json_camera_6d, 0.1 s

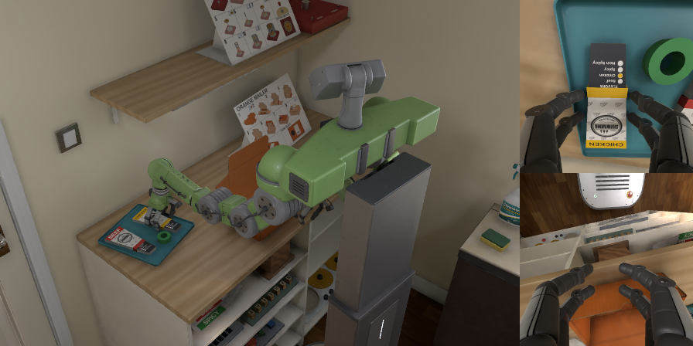R 166 160 1974, -25 72 65, -75 28 -60, 36, tips 19 -26 146, 18 26 147, -18 26 147, -18 -26 147. L -379 179 2043, -12 76 64, -47 52 -71, 66, tips 18 42 147, 18 -40 146, -18 -42 147, -18 41 147. Base. Camera 1357, 0 -81 -58
{"right": {"position": [0.166, 0.160, 1.974], "rotation": [0.610, 0.636, -0.472, -0.752, 0.278, -0.598], "gripper": 0.036, "thumb": [0.019, -0.026, 0.146], "index": [0.018, 0.026, 0.147], "middle": [-0.018, 0.026, 0.147], "ring": [-0.018, -0.026, 0.147]}, "left": {"position": [-0.379, 0.179, 2.043], "rotation": [0.876, 0.386, -0.290, -0.467, 0.522, -0.714], "gripper": 0.066, "thumb": [0.018, 0.042, 0.147], "index": [0.018, -0.040, 0.146], "middle": [-0.018, -0.042, 0.147], "ring": [-0.018, 0.041, 0.147]}, "base": [0.000, 0.000, 0.000]}

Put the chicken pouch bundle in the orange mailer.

{"right": {"position": [0.166, 0.159, 1.974], "rotation": [0.610, 0.636, -0.472, -0.752, 0.279, -0.597], "gripper": 0.035, "thumb": [0.019, -0.025, 0.146], "index": [0.018, 0.026, 0.147], "middle": [-0.018, 0.026, 0.147], "ring": [-0.018, -0.026, 0.147]}, "left": {"position": [-0.379, 0.181, 2.044], "rotation": [0.875, 0.387, -0.291, -0.467, 0.517, -0.718], "gripper": 0.057, "thumb": [0.018, 0.037, 0.147], "index": [0.018, -0.035, 0.146], "middle": [-0.018, -0.037, 0.147], "ring": [-0.018, 0.036, 0.147]}, "base": [0.000, 0.000, 0.000]}
